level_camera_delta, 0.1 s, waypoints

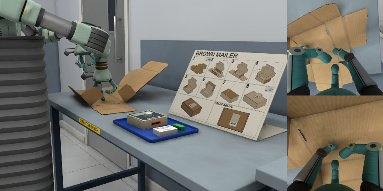R -202 305 1443, 2 100 7, 27 -7 96, 10, tips 0 0 147, 17 10 109, -17 10 108. L -321 189 1644, 19 97 -15, -54 23 81, 9, tips 0 0 147, 16 -9 108, -16 -10 108. Base. Camera 1125, 0 20 98, 100 0 0

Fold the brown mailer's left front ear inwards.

R498518496501499499501t500500499i499500501m500499500 L420530470499509500501t500500500i500501501m500500501 B500500500
